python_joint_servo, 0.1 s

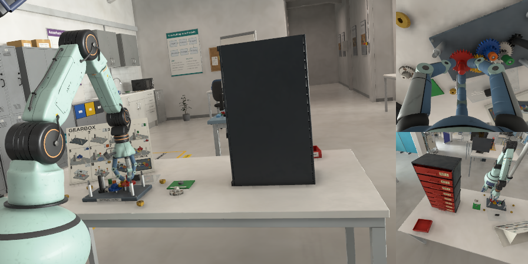R joints -23 28 111 -8 32 -37, 399 180 80, 0 -1 -100, 41 91 -1, 26, tips 0 -22 146, 18 10 146, -18 10 146. Torso joints 205. Base. Camera -524 -1008 472, 75 64 -16, 63 -77 -12
arm.servo_j([-0.399, 0.484, 1.933, -0.140, 0.566, -0.640])
arm.gripper.move(0.026)
arm.move_thumb(0.000, -0.022, 0.146)
arm.move_index(0.018, 0.010, 0.146)
arm.move_middle(-0.018, 0.010, 0.146)
torso.move(0.205)
base.move(0.000, 0.000, 0.000)

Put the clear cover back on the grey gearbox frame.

arm.servo_j([-0.400, 0.480, 1.933, -0.139, 0.570, -0.642])
arm.gripper.move(0.029)
arm.move_thumb(0.000, -0.023, 0.146)
arm.move_index(0.020, 0.011, 0.147)
arm.move_middle(-0.020, 0.011, 0.147)
